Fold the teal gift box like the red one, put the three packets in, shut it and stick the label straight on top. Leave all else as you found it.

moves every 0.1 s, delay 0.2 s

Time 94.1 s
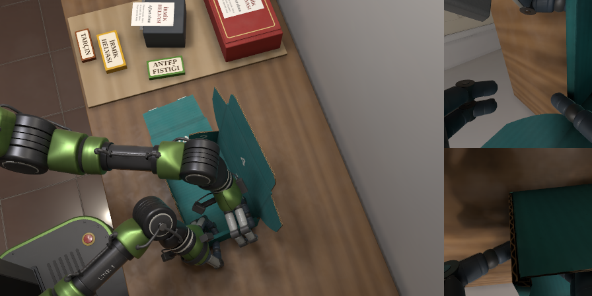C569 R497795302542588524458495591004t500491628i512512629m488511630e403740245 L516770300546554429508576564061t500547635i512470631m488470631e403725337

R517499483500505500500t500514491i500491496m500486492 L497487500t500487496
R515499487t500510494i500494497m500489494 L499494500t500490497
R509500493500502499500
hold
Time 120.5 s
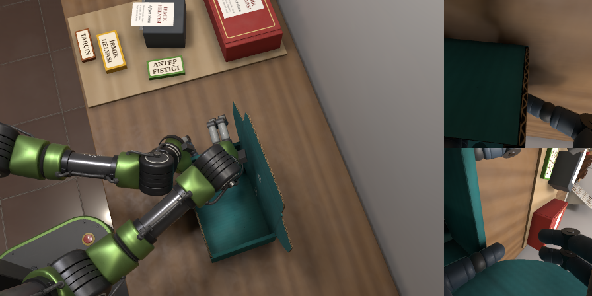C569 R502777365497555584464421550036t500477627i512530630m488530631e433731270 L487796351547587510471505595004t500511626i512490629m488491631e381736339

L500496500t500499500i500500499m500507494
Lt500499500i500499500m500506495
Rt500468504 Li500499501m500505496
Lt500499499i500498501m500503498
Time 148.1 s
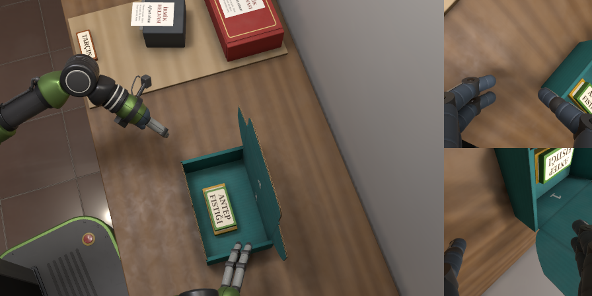C569 R512774277537571560489439578126t500425645i512574647m488574647e406740245 L459773366533594502578474443052t500534645i512465646m488465646e349740341

L449508564496473507500
L450507565496474508500i500499500
L449507565495475509500t500501500
L450506566494476511500
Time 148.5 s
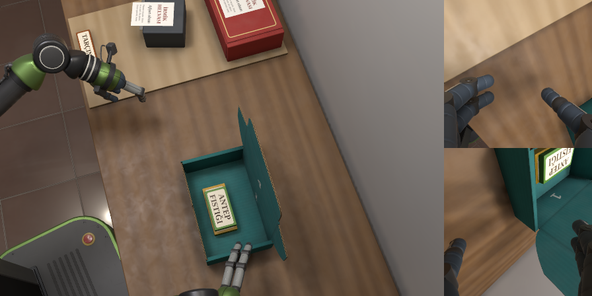C569 R512774277537571560489439578126t500425645i512574647m488574647e406740245 L439776392527596507594475477059t500538646i512462646m488463646e343740335

L450506566493476512500
L450506567493476512500
L451506565494477512500
L458504555495481510500
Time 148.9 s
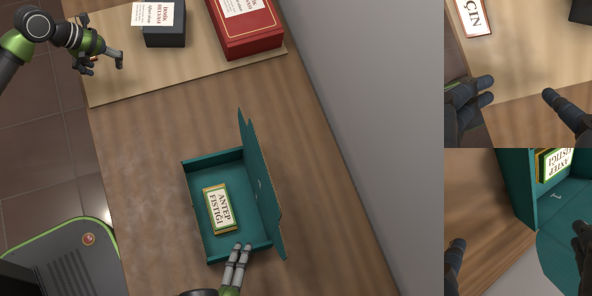C569 R512774277537571560489439578126t500425645i512574647m488574647e406740245 L424778411515599506599485503059t500539646i512462646m488462646e349740338

L467503542496486508500
L480501525498491505500
L490501512
hold
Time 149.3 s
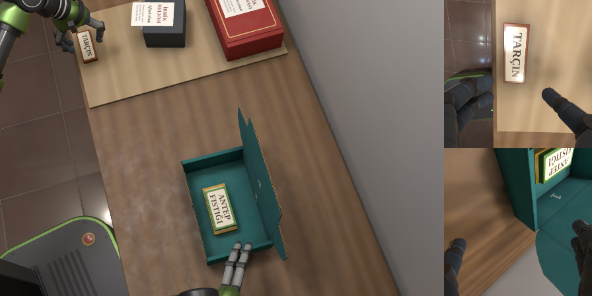C569 R512774278537571560489439578126t500425645i512574647m488574647e406740245 L408780432502600500596498528059t500539646i512462646m488462646e355740349

hold
L499499499
L499501499
L500510499
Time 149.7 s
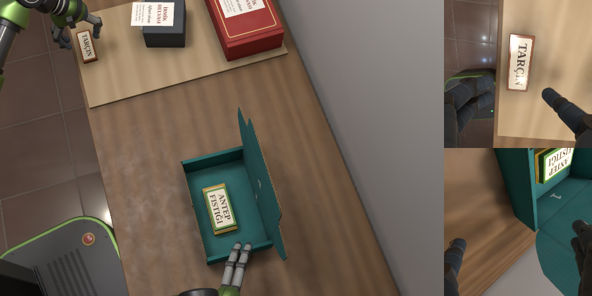C569 R512774277537571560489439578126t500425645i512574647m488574647e406740245 L407780434500600500595500531059t500539646i512462646m488462646e356740351

L501521499
L502530499500501501500
L501532499
L500528499
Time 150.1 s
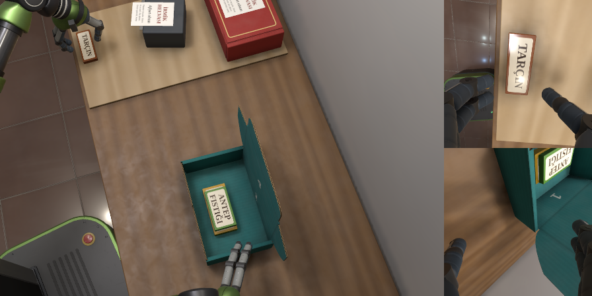C569 R512774278537571560489439578126t500425645i512574647m488574647e406740245 L407784434500600500595500531059t500539646i512462646m488462646e355740350

L499522499
L499513499
hold
hold
